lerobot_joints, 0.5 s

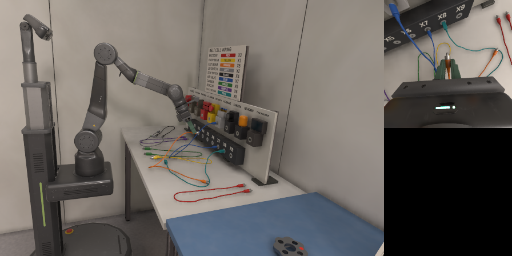R joints 10 19 90 -6 42 10, 569 -167 998, 48 -15 -87, -28 -96 1, 12. Torso joints 347. Base. Camera 106 -1295 1328, 36 90 -25, 93 -35 7
{"j1.pos": 9.7, "j2.pos": 19.0, "j3.pos": 89.9, "j4.pos": -5.5, "j5.pos": 41.6, "j6.pos": 9.7, "grip.pos": 11, "t1.pos": 346.8, "forward.pos": 0.0, "left.pos": 0.0, "turn_left.pos": 0.0}

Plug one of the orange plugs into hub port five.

{"j1.pos": -3.6, "j2.pos": 27.7, "j3.pos": 88.9, "j4.pos": -5.1, "j5.pos": 33.8, "j6.pos": 10.0, "grip.pos": 0, "t1.pos": 346.8, "forward.pos": 0.1, "left.pos": 0.0, "turn_left.pos": 0.0}
